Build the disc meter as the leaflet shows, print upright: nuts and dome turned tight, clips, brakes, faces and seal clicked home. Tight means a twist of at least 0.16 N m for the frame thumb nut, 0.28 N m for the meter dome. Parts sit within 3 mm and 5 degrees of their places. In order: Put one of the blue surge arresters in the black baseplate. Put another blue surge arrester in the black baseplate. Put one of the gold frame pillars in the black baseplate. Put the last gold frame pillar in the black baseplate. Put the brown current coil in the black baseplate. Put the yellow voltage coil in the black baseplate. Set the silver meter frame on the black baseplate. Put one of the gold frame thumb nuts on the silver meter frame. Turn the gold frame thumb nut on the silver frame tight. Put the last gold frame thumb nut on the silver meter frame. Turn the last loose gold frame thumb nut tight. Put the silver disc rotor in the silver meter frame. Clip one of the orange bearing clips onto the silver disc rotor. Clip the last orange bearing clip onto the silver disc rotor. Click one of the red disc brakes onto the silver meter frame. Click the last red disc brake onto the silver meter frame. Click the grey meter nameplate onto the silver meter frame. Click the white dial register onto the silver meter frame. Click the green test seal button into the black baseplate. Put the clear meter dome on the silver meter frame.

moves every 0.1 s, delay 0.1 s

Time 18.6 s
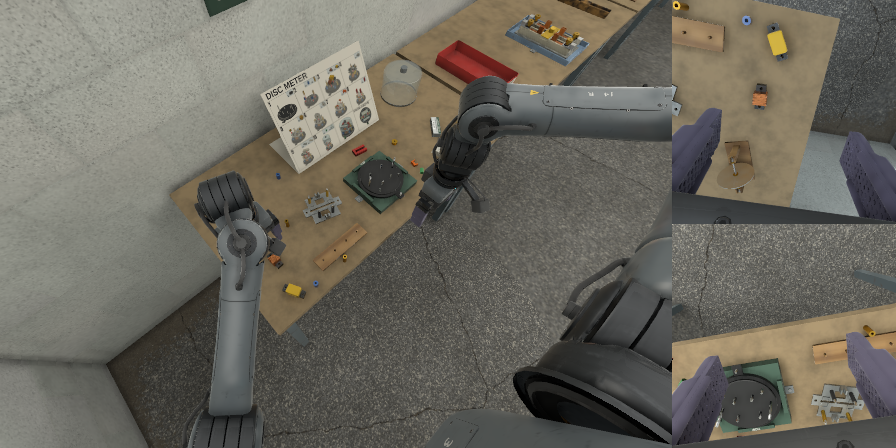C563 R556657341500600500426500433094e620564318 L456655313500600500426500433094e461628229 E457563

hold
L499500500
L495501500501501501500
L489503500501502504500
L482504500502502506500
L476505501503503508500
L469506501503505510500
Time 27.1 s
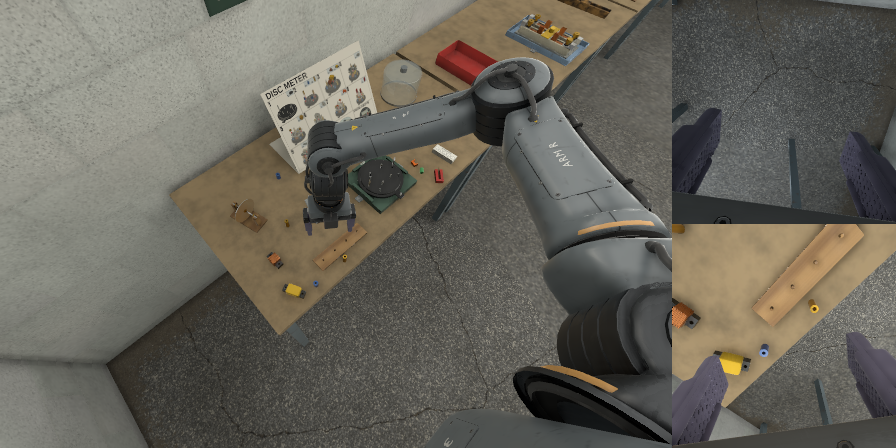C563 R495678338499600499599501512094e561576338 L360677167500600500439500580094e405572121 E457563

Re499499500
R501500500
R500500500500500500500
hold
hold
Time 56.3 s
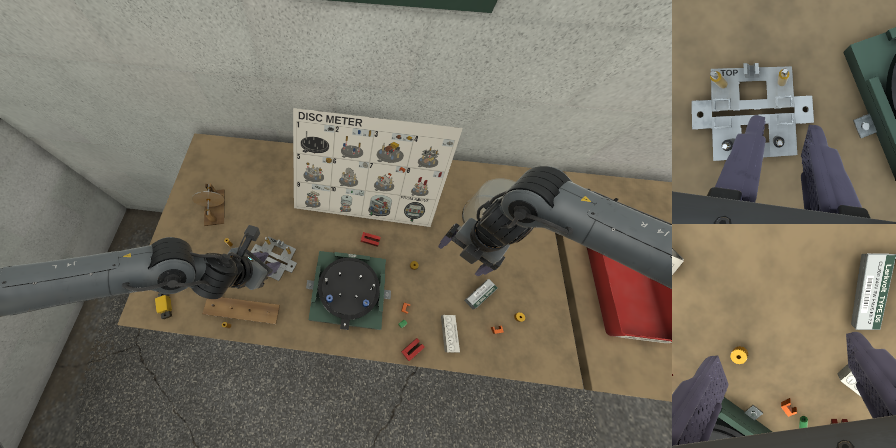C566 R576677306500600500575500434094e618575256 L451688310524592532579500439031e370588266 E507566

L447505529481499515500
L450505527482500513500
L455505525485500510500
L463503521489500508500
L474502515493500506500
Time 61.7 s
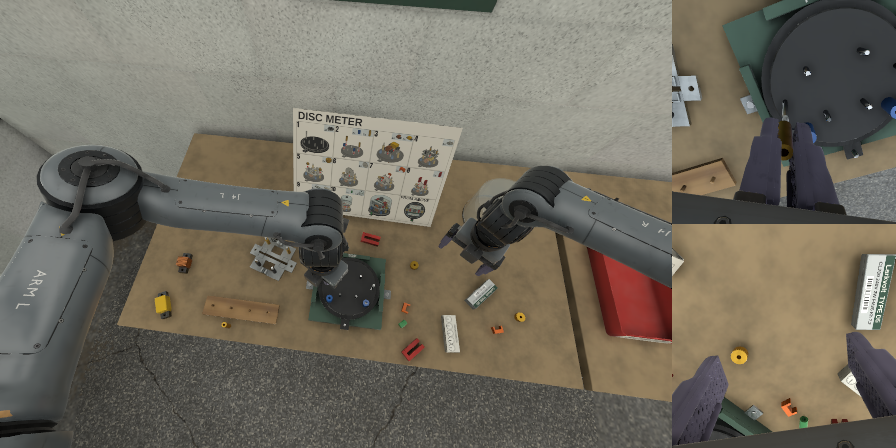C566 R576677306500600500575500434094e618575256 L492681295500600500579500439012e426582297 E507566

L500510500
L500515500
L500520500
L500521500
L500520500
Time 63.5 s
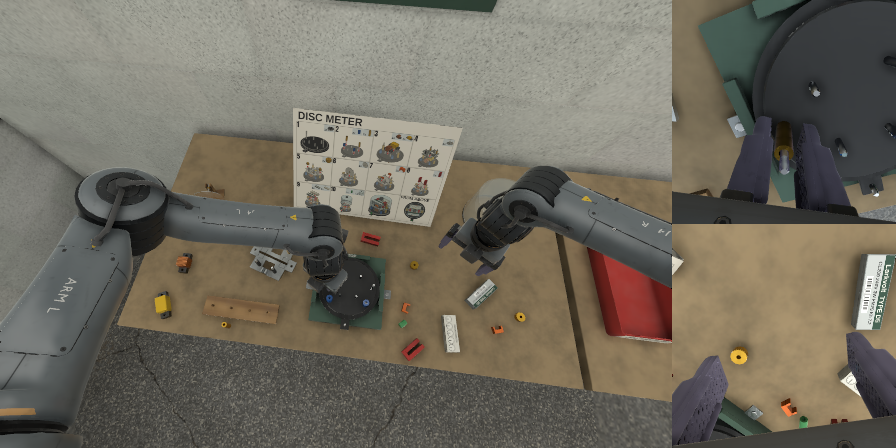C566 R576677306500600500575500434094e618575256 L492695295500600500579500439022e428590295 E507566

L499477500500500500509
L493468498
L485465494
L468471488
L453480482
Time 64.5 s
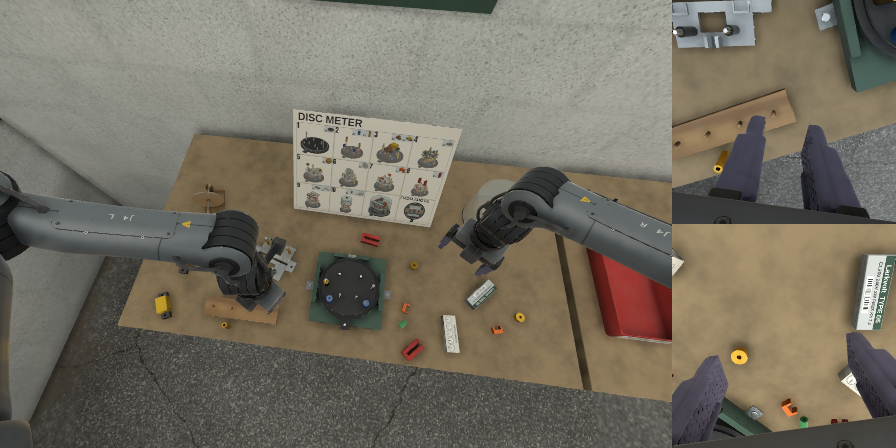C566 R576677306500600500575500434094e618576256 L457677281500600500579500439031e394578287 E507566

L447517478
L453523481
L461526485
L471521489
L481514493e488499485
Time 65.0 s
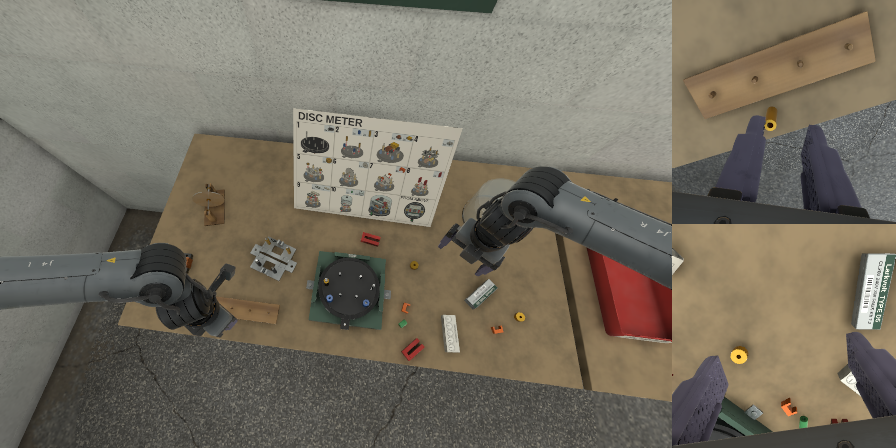C566 R575677306500600500575500434094e618575256 L430689270500600500579500439031e367581264 E507566

L491507497
hold
hold
hold
L500510500
L500521500
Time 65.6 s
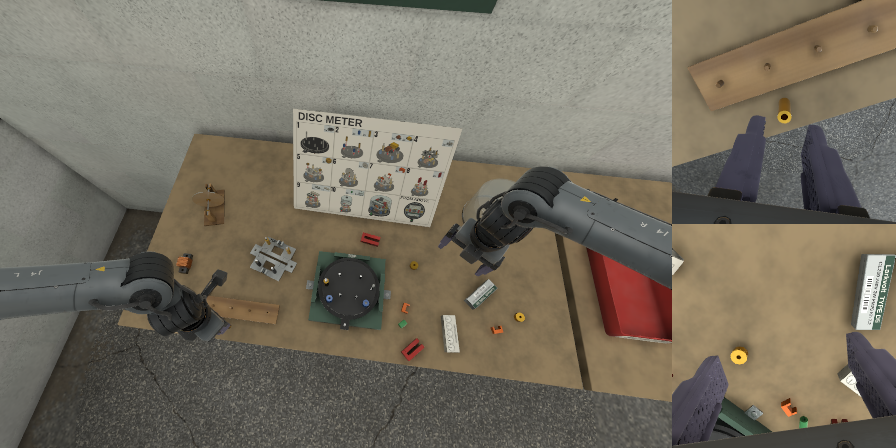C566 R576677306500600500575500434094e618575256 L428691270500600500579500439031e366581263 E507566

L501526499
L501525499
L500520500
L500513500
L500506500
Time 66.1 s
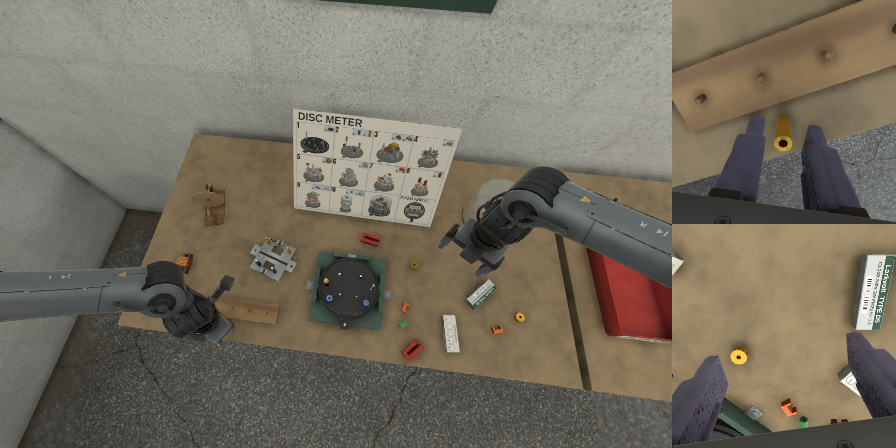C566 R576677306500600500575500434094e618575256 L428704269500600500579500439031e369587265 E507566

hold
hold
L500500500500500500478
hold
hold
hold
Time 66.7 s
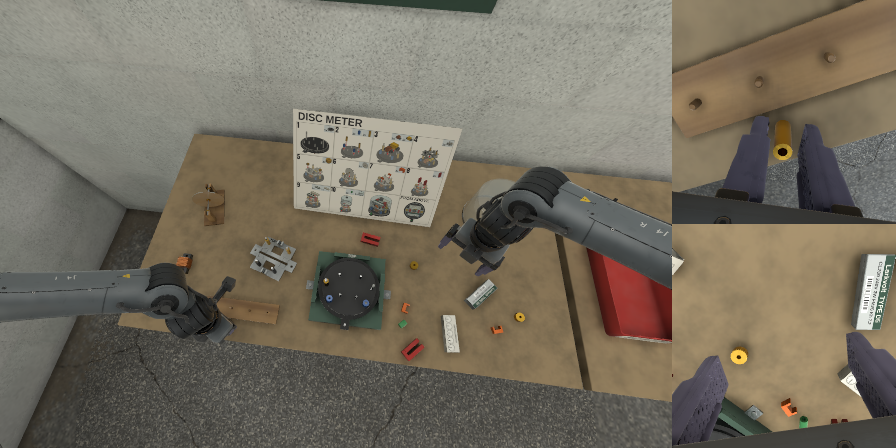C566 R576677306500600500575500434094e618575256 L428705269500600500579500439012e370587265 E507566

hold
hold
L500498500500500500497
L501491501
L506483502
L520479505
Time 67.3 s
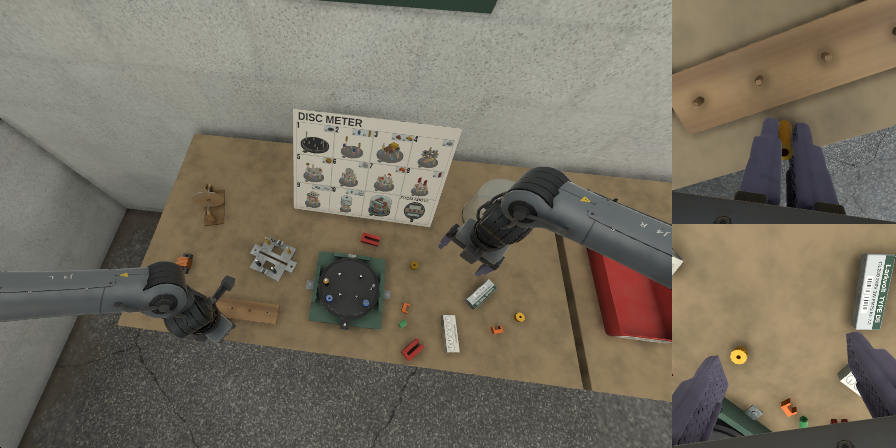C566 R575677306500600500575500434094e618575256 L429701270500600500579500439012e369586265 E507566

L535479508e524498528
L547480512e536500537
L553480512e543501539
L554481512e549502536
L555481513e551499533
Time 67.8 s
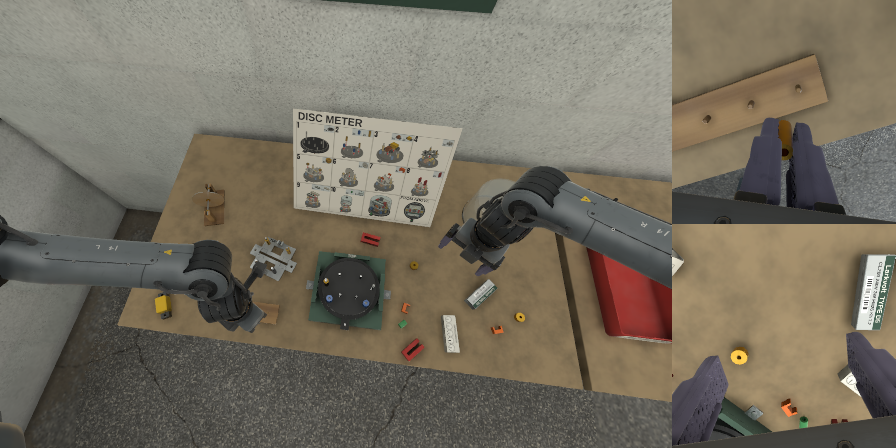C566 R576677306500600500575500434094e618575256 L451690275500600500579500439012e384585279 E507566

L556482513e554497529
L555483513e553495524
L555484512e552495519
L556484513e556485517
L556486513e556482513
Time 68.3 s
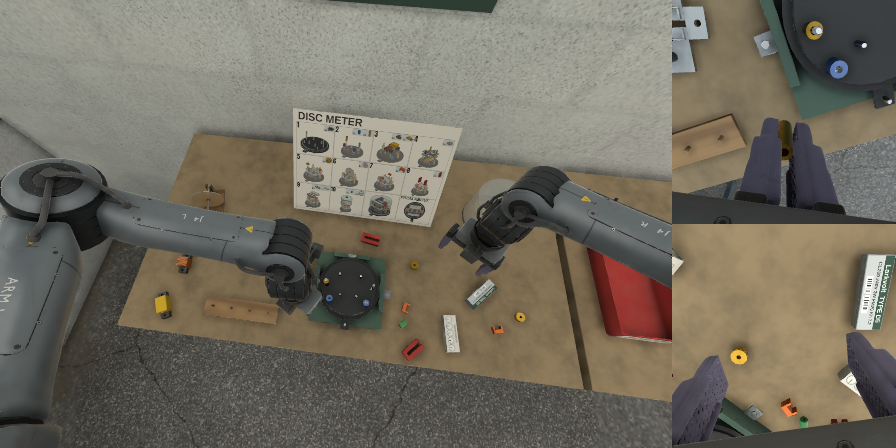C566 R575677306500600500575500434094e618575256 L485680283500600500579500439012e420581296 E507566

L556488514
L556490513
L555493512e553493498
L549498511e548487496
L539504510e538493494
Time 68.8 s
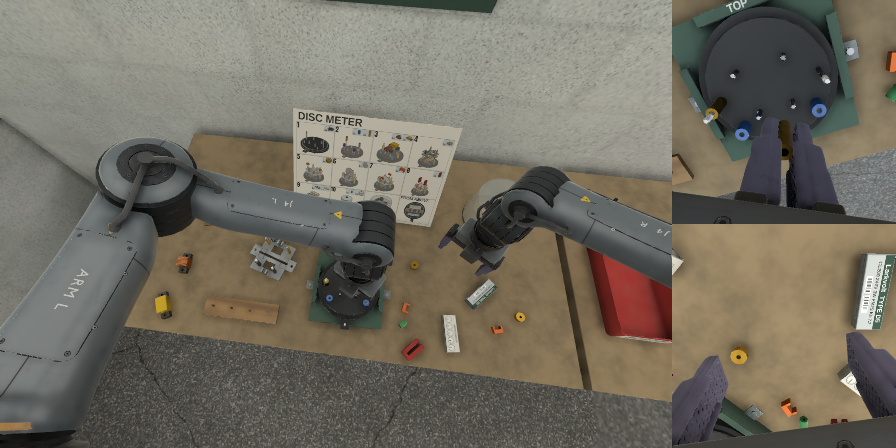C566 R576677306500600500575500434094e618575256 L513675289500600500579500439012e444578297 E507566

L523509506e523504494
L510511502
L502509501
hold
L500500500
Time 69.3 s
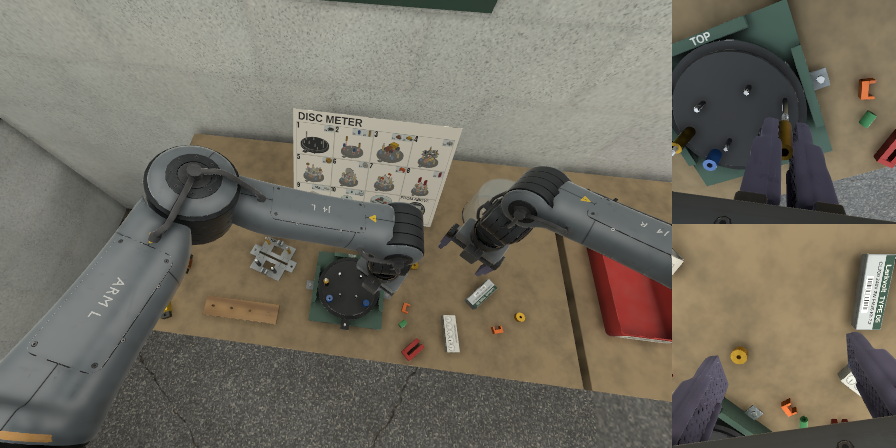C566 R575677306500600500575500434094e618575256 L522680291500600500579500439012e457579294 E507566

hold
L500500500
L501504500
L501507500
L501509500
L500510500
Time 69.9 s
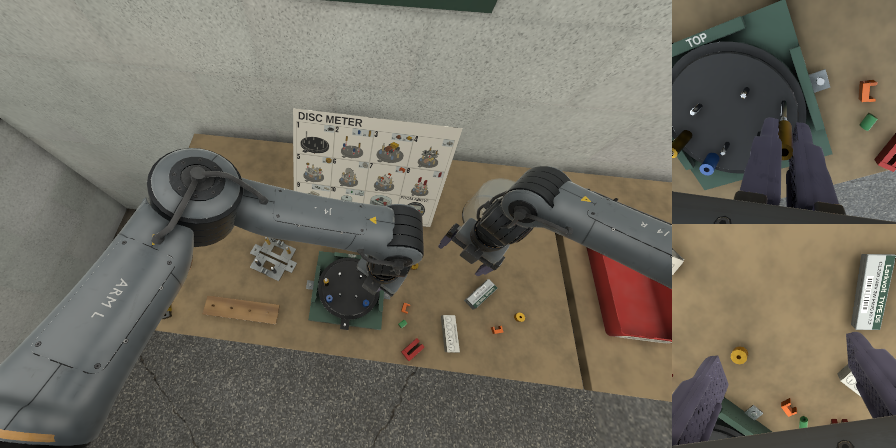C566 R576677306500600500575500434094e618575256 L522682291500600500579500439012e457580294 E507566

L500515500
L500520500
L500521500
L500520500
L500515500500500499500
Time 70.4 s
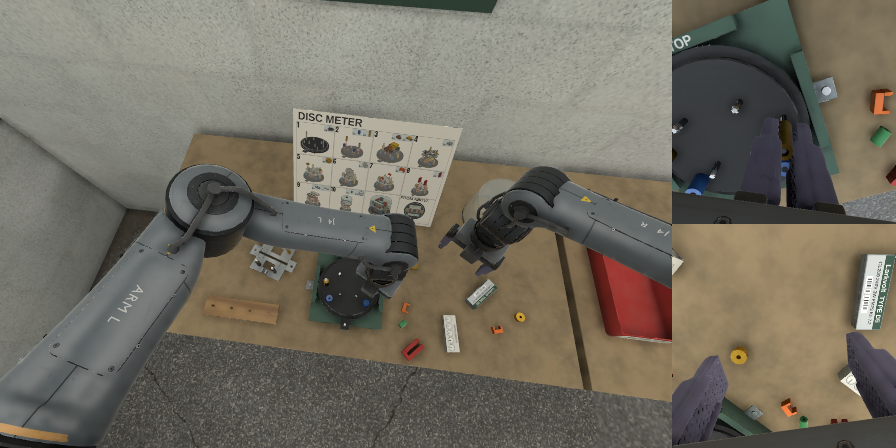C566 R576677306500600500575500434094e618575256 L522693291500600500579500439011e459586292 E507566

L500510500
L500505500
hold
hold
L500501500500500500511
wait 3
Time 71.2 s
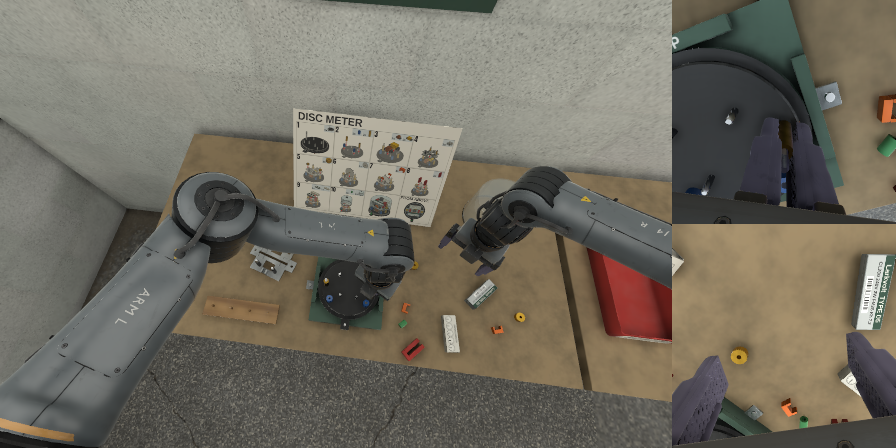C566 R576677306500600500575500434094e618575256 L522695291500600500579500439011e459588292 E507566

hold
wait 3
L500500500
hold
L500498500
L500488500
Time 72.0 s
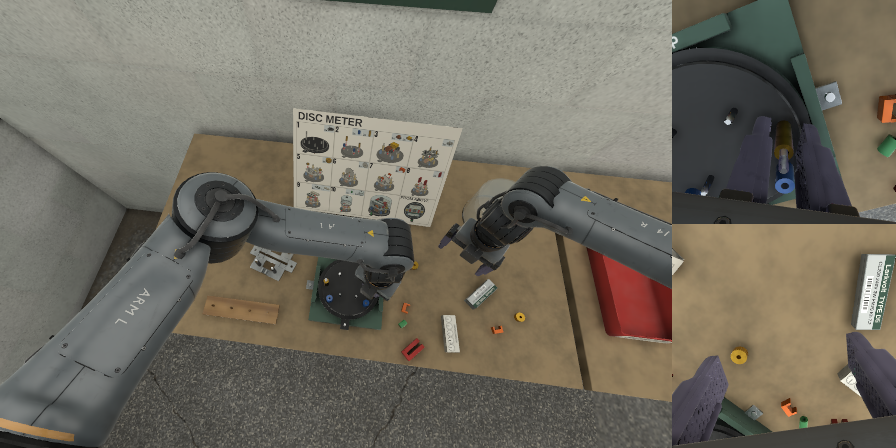C566 R576677306500600500575500434094e618575256 L522695291500600500579500439023e459588292 E507566

L499477501500500500525
L491470502500499500500
L481466503500497500500
L465468506500495501500
L452473508500495501500
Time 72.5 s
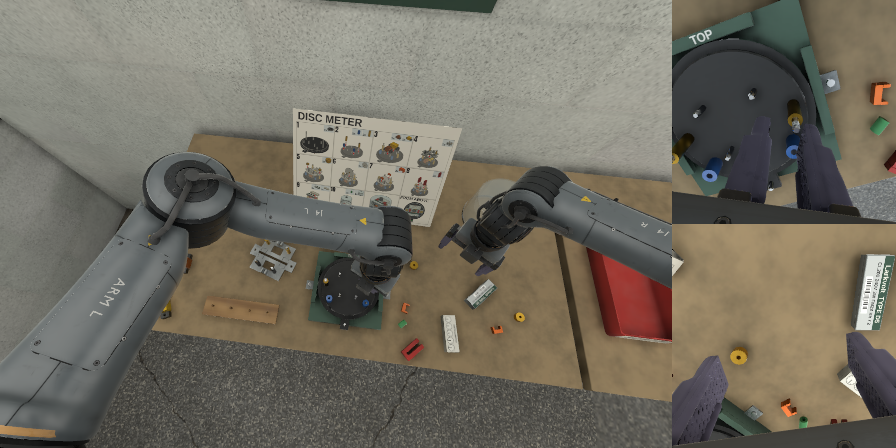C566 R576677306500600500575500434094e618575256 L516681292501600500581500442038e448578296 E507566

L446480508499494500500e445482506
L444485508499493500500e444484502
L443489509500493500500e443487497
L442492508500493500500
L442494509500493501500
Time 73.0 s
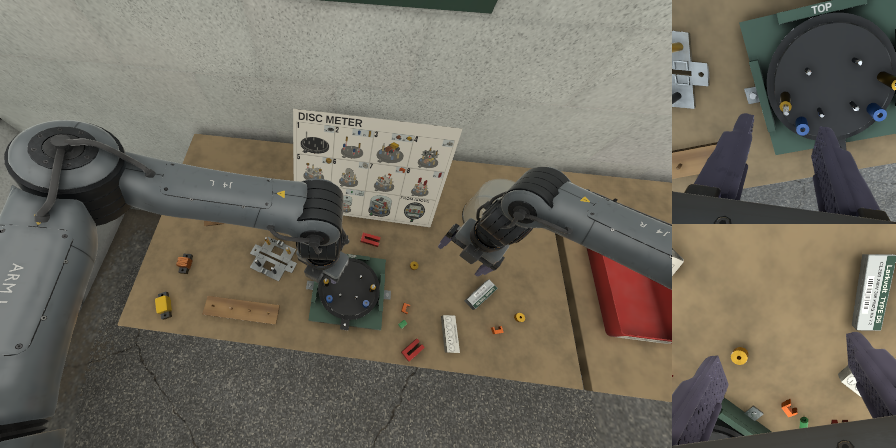C566 R576678306500600500575500434094e618576256 L486672297501600500588499452048e416571296 E507566

L441498509499492501500
L442500509499492500500
L442502509500492500500
L442504509500492500500e456496475
L442507509500492501500
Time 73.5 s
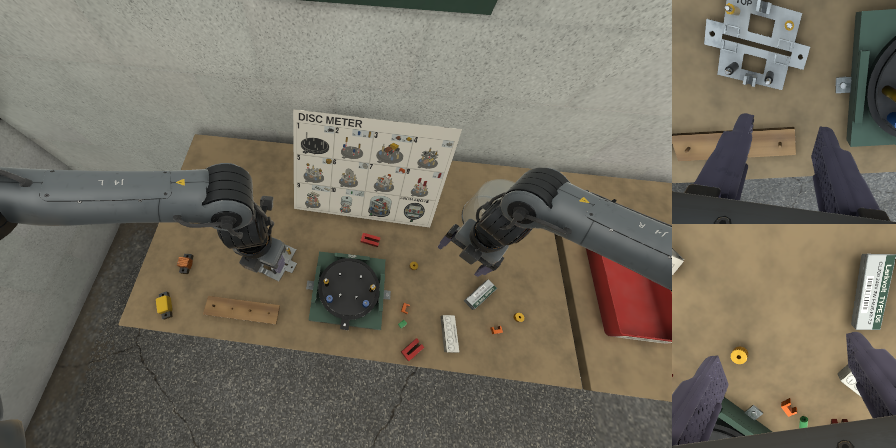C566 R575678306500600500575500434094e618576256 L456671302501600500594499465048e392570287 E507566

L443510509500492501500
L443513509500492500500
L443516509500493500500
L445518509500493500500
L447521508500493500500e482504479
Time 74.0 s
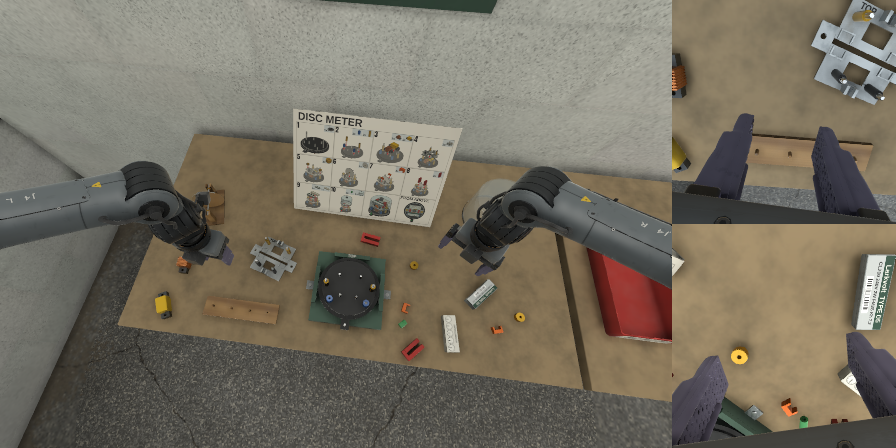C566 R575677306500600500575500434094e618575256 L421678307500600499598500481048e369571269 E507566

L448523508501494500500e486504482
L452522508501495501500e491504488
L459521506500496501500e495507492
L470516505500497500500e497505495
L479511503e498503497
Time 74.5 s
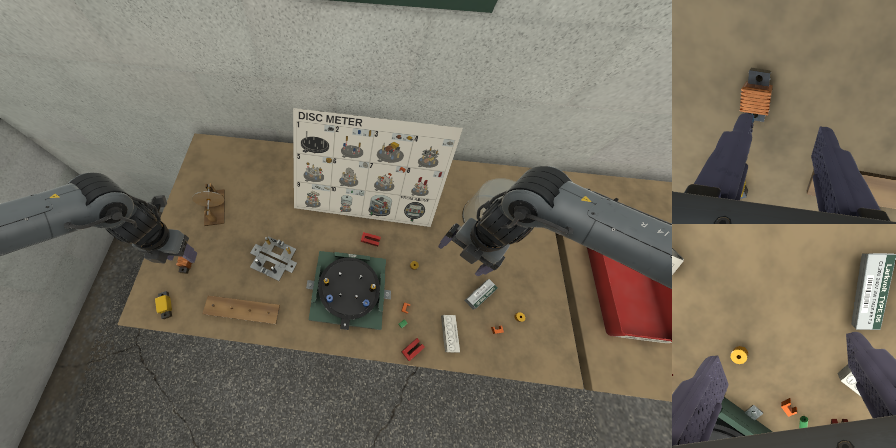C566 R576677306500600500575500434094e618576256 L395690311500600499600500491048e365574263 E507566

L490505502501499500500
L497502500
hold
hold
L501510500
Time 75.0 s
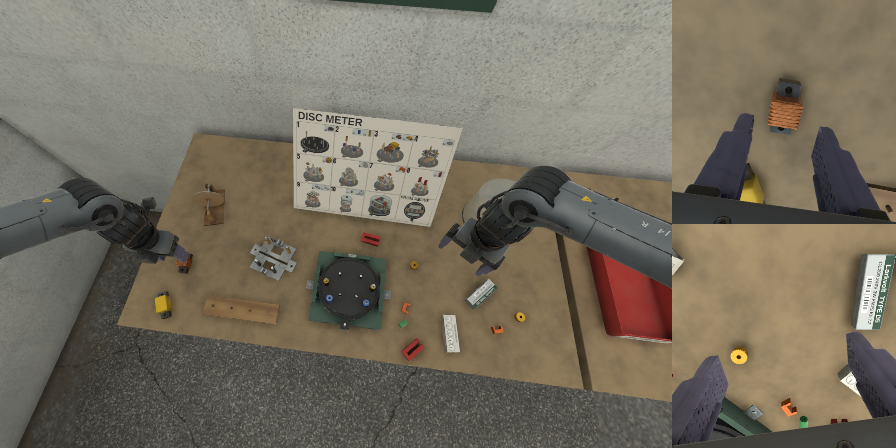C566 R576677306500600500575500434094e618575256 L391692312500600500600500492048e364574262 E507566

L501521500
L501525499499500500500e507517506
L501524500
L500520499
L500513500
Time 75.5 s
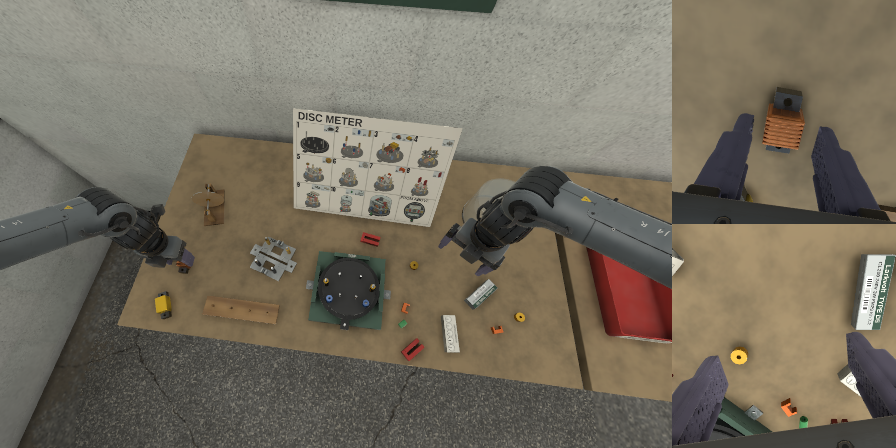C566 R576677306500600500575500434094e618575256 L392703312500600499600500492048e368581266 E507566

L499507500
L500502500
hold
hold
L500500500500500501476
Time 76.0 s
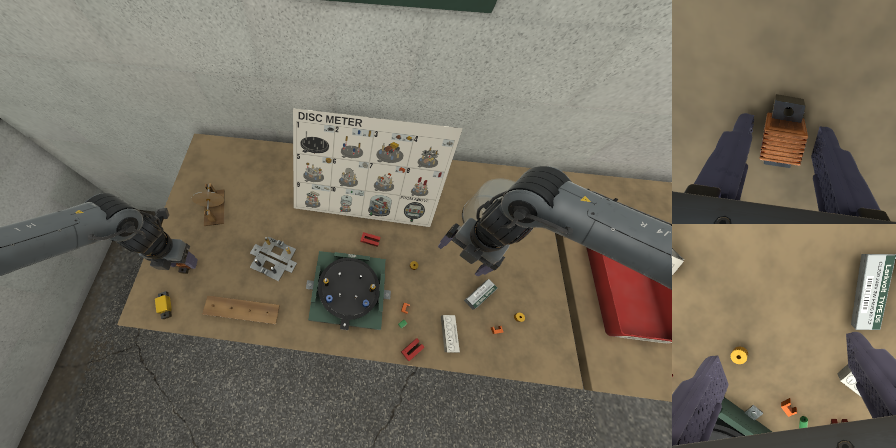C566 R576677306500600500575500434094e618575256 L392706312500600499600500492048e369582266 E507566

hold
hold
hold
hold
hold
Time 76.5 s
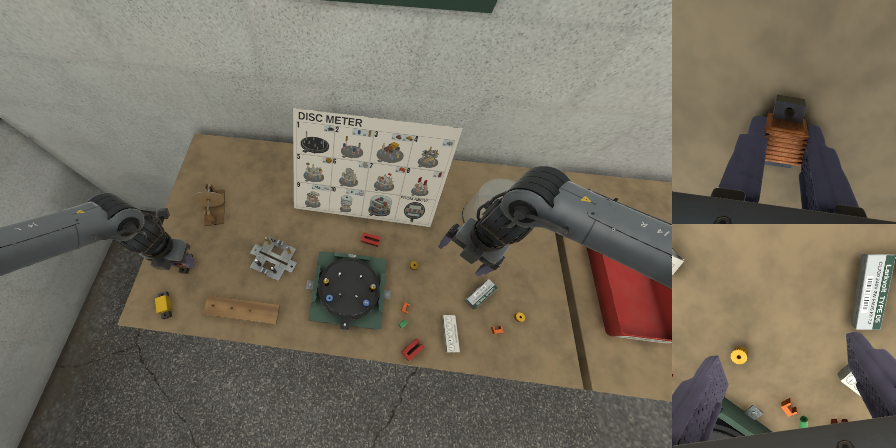C566 R576677306500600500575500434094e618575256 L392706312499600499600501492029e369582266 E507566

L500498500
L501490498500499500500
L505482495500497500500
L518481486500492500500
L533484477500488500500
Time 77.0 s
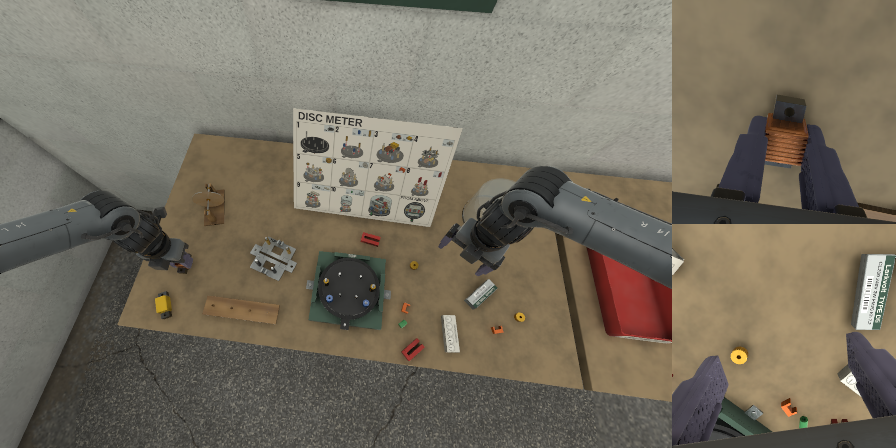C566 R575677306500600500575500434094e618575256 L393700310499600500600501496029e367580264 E507566

L547487472500484499500
L554489473500480499500e506500508
L557489476499478500500e513504516
L559489480500477500500e519508521
L560491481500476500500e524510525
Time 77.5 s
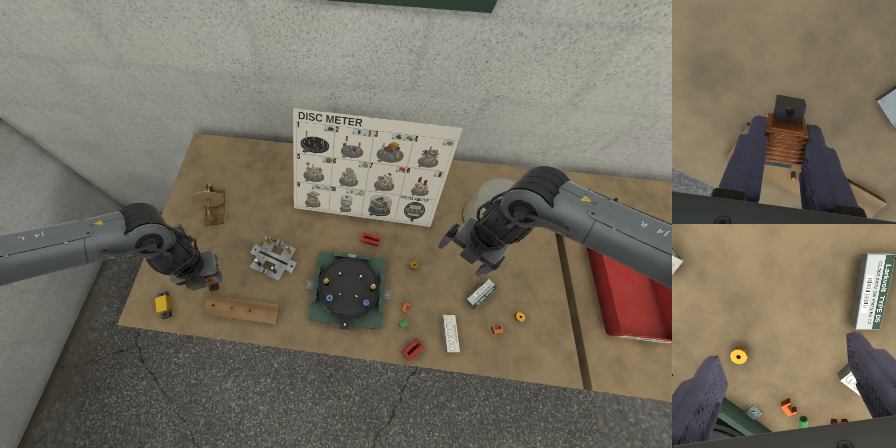C566 R575677306500600500575500434094e618575256 L421693296500600500595500531029e368580266 E507566

L560491482499474500500e530512528
L561491485499473499500e535512529
L561492487500474500500e542513530
L561492488500474500500e548513529
L562492490500474500500e552513526
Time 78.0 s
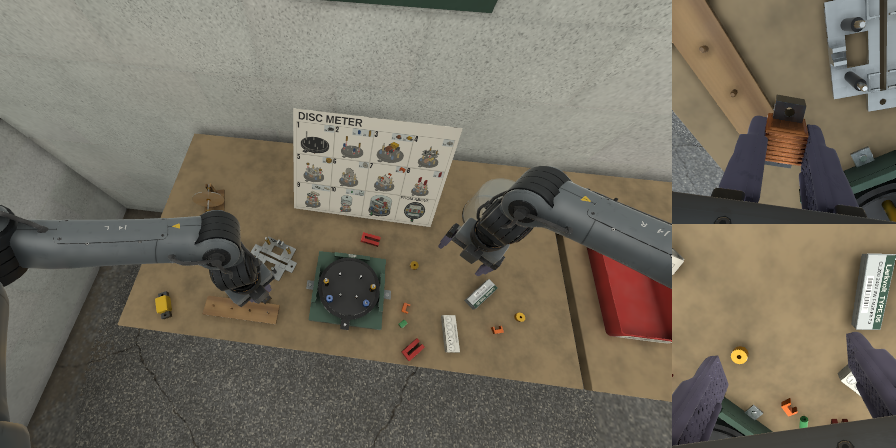C566 R576677306500600500575500434094e618575256 L458688286500600500566500575029e392588284 E507566

L562492492500475500500e557508525
L563493494500476500500e563498524
L563493498500477500500e567489521
L561495501500479499500e564494512
L554499504500483499500e554496506
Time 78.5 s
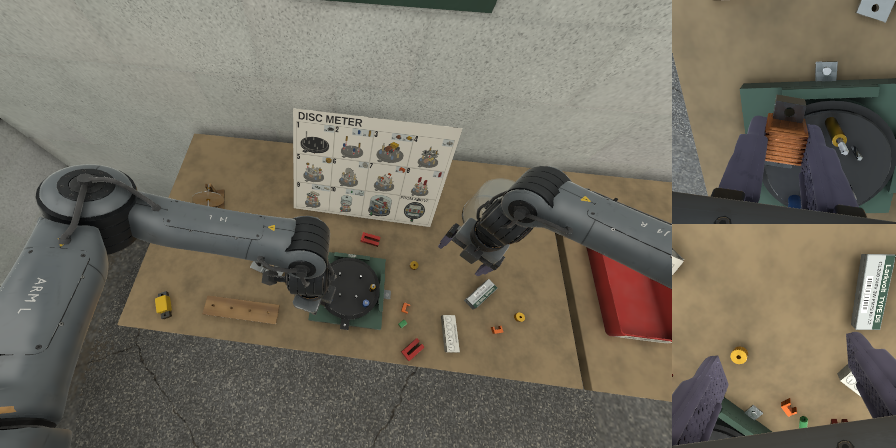C566 R576677306500600500575500434094e618575256 L490685284500600500531500595029e420588295 E507566

L544503506500487500500e546495502
L526508507500492500500e528501499
L511512505500496499500e512506498
L501510502
hold
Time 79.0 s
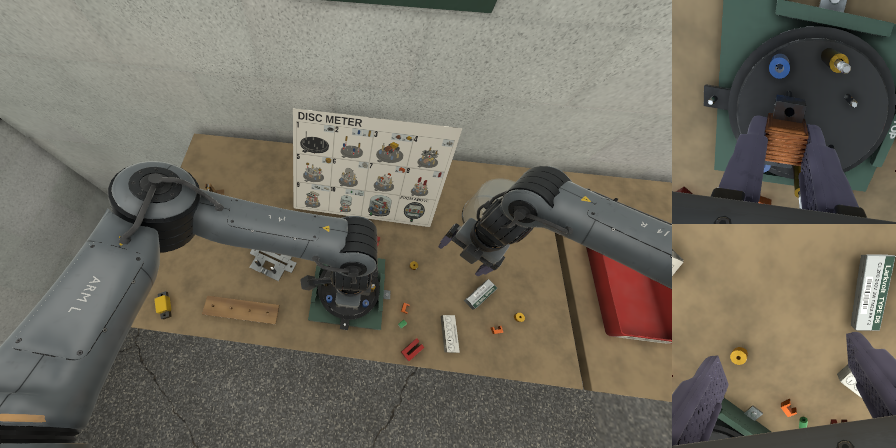C566 R575677306500600500575500434094e618575256 L506689286501600500513500599029e440588295 E507566

L500499501500500500500
hold
L500500500
L501504500
L502508500500499501500
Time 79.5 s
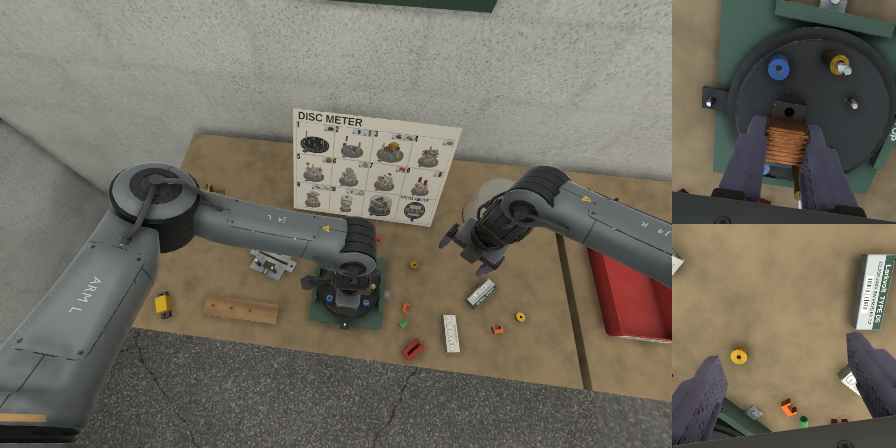C566 R576677306500600500575500434094e618575256 L506690287501600500513500599029e441588295 E507566

L501510500
L500511500
L500511500
L500510500
hold
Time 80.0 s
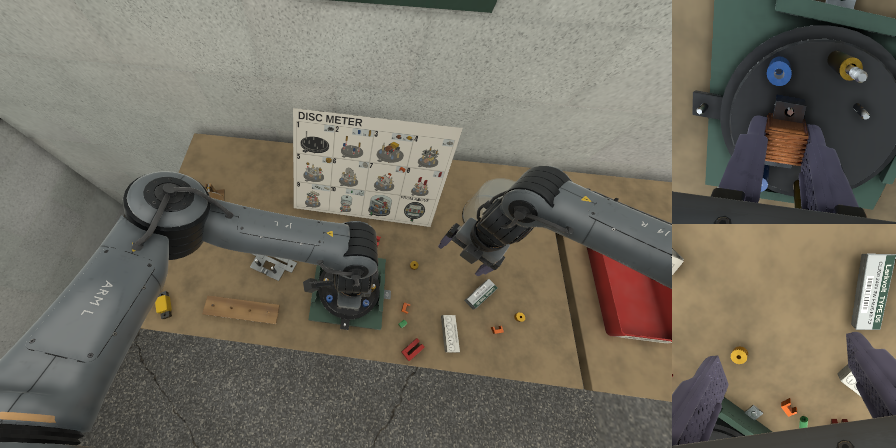C566 R576677306500600500575500434094e618575256 L507696287500600500512500599029e442592294 E507566

L500501500
hold
hold
L500501500500500500510
hold
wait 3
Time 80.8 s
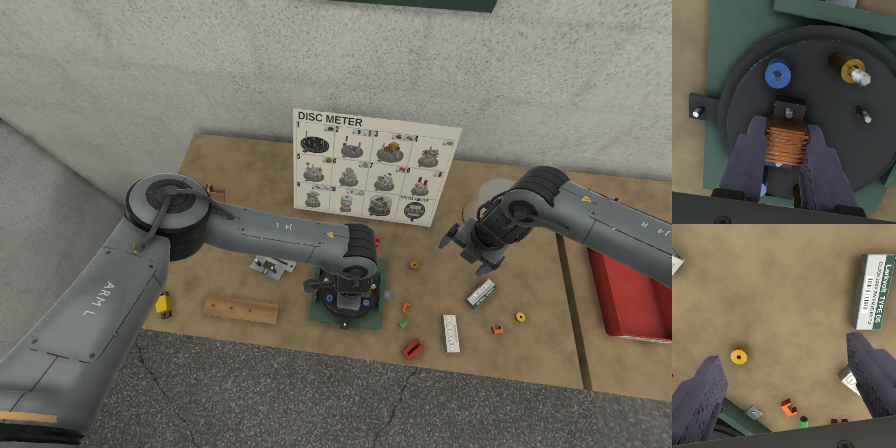C566 R576677306500600500575500434094e618575256 L507696287500600500512500599039e442592294 E507566

hold
L500493500
L500483500
L494475500500502500509
L482473500500505500500
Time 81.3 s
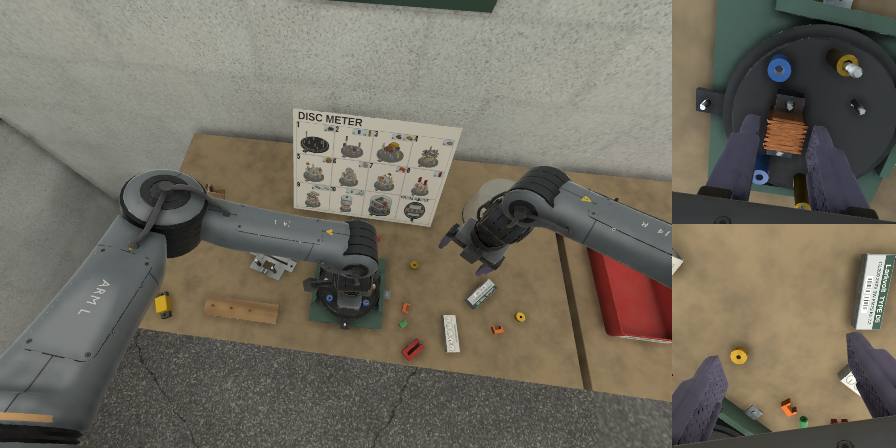C566 R576677306500600500575500434094e618575256 L506690286500600500514500599048e440589295 E507566

L468475499500507500500
L453480499500510500500e455479503
L445485498500513500500e448479499
L442489498500514500500
L442492498499514500500
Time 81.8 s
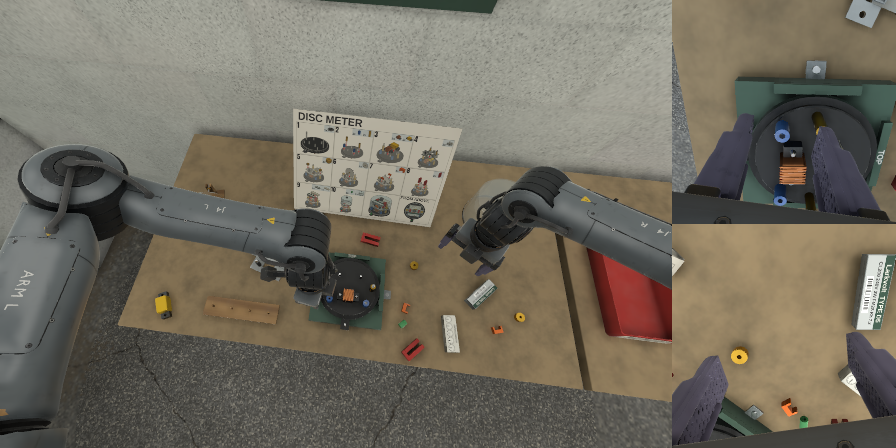C566 R575677306500600500575500434094e618575256 L480680286500600501534499594048e415579295 E507566

L442495498499515501500
L441497498500516501500
L441499498500517500500e445489472
L441501498500517500500e447487468
L441503498500517500500
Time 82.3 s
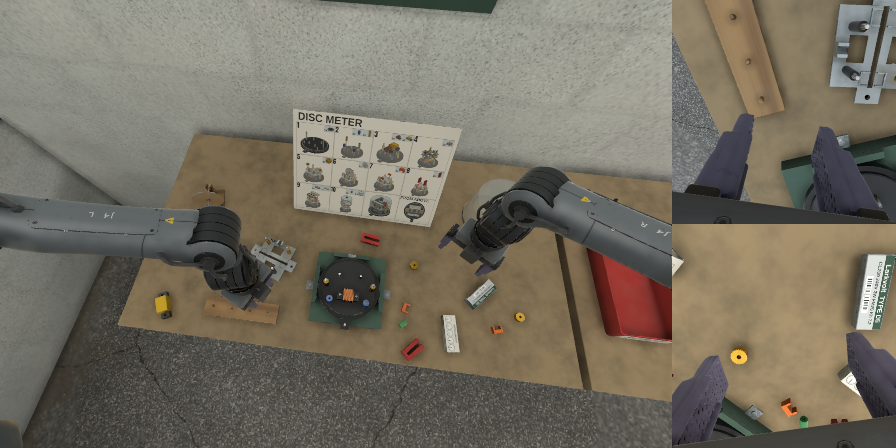C566 R575677306500600500575500434094e618575256 L448678285500600500561500579048e383572282 E507566

L442505498500517500500
L443507498500517500500
L442510499500516501500e460503451
L442511499500516501500
L442513498500516500500
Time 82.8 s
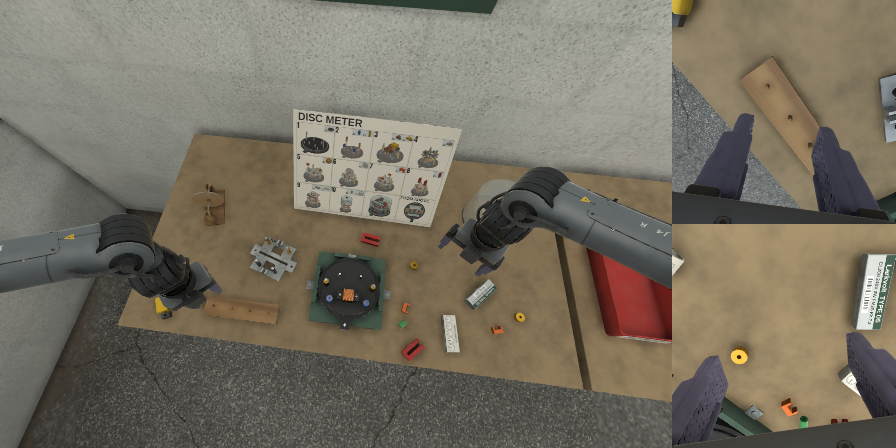C566 R575677306500600500575500434094e618576256 L418682284500600500580500559048e364572261 E507566

L444516498500514500500
L447516498500512500500
L452515499501511500500
L461512499501509500500
L472509498500506501500
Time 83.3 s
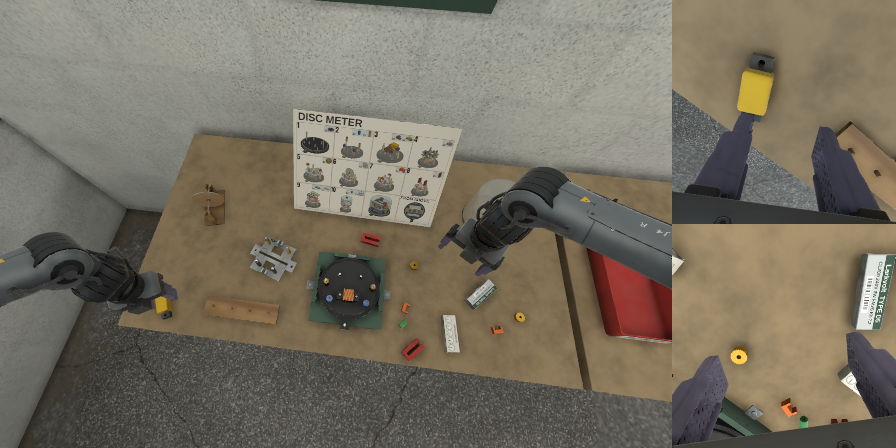C566 R575677306500600500575500434094e618576256 L387691283501600500593500537048e353572239 E507566

L484505500
L494502500500501500500
L499500500
hold
hold
L501510500
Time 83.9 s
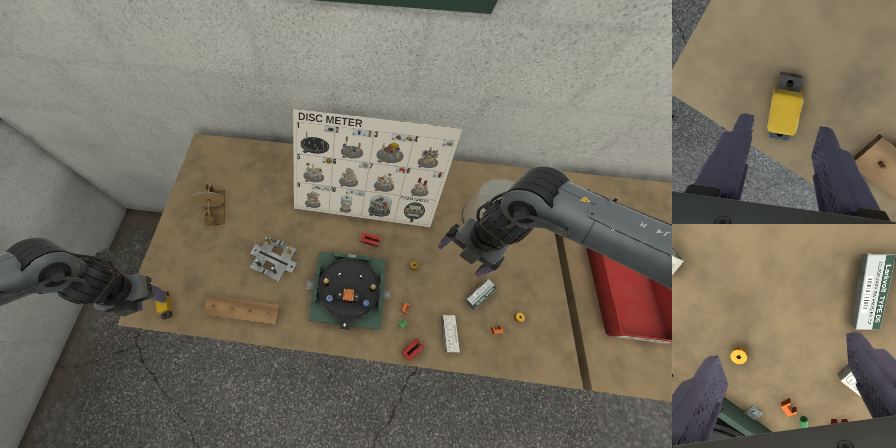C566 R576677306500600500575500434094e618576256 L383692283500600500594500535048e352573237 E507566

L501521499
L502525499e505511512
L501525500
L500520500
L500513501
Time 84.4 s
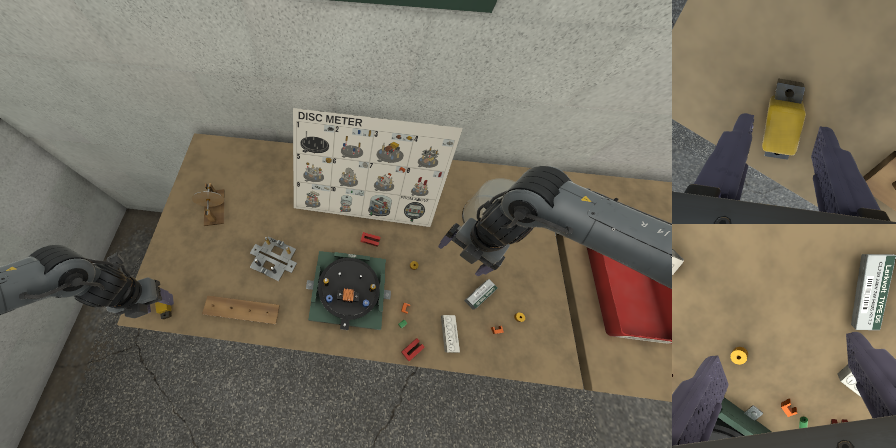C566 R576677306500600500575500434094e618575256 L383703283500600500594500535048e355577244 E507566

L500506500
hold
L500500500
hold
L500500500500499500476
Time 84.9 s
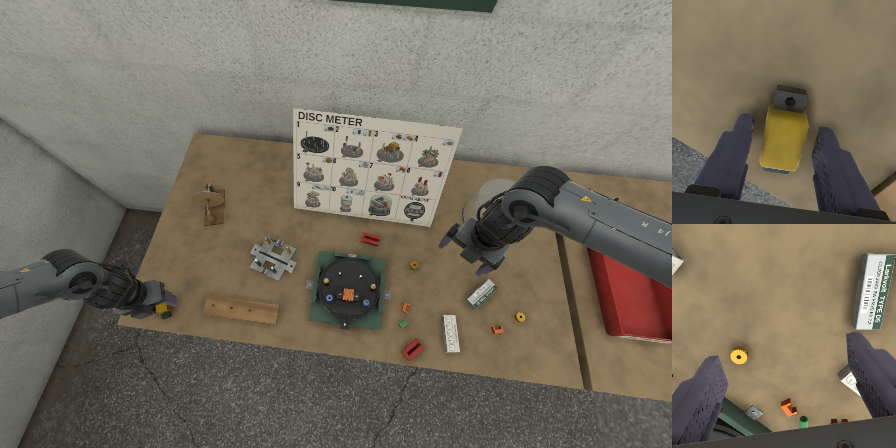C566 R576677306500600500575500434094e618575256 L384705283500600500594500535048e355578245 E507566

hold
hold
hold
hold
hold
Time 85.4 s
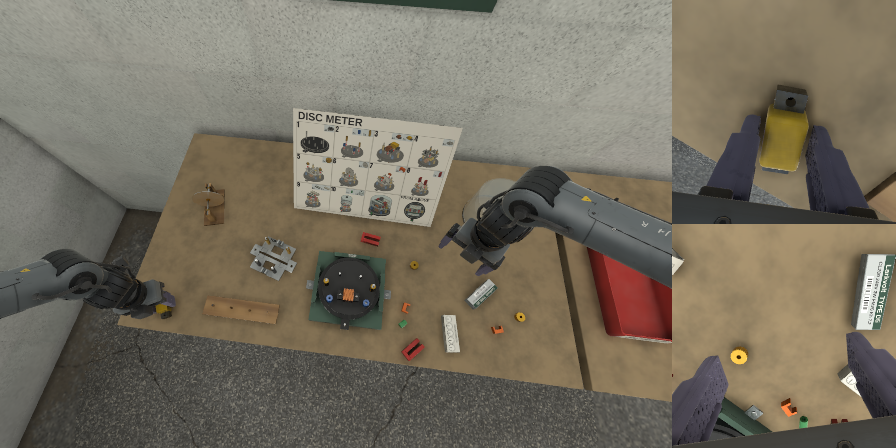C566 R576677306500600500575500434094e618575256 L383705283500600500594500535029e355578245 E507566

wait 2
L500498501
L501489502
L505479505500498500500
L518475513500495500500
L533475520500492500500
